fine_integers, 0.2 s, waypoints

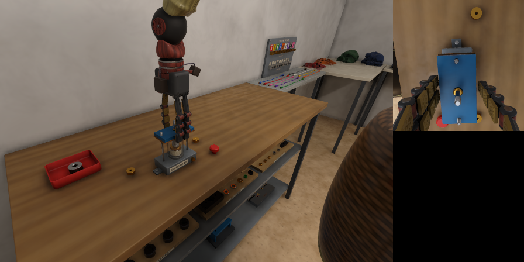R 537 313 125, 0 0 -100, 97 26 0, 66. Camera 52 501 409, 77 -42 -49, -47 -88 1
53714,31328,12523,19107,24891,47,6566

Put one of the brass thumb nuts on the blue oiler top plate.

53794,31073,14946,18999,24974,26,3767
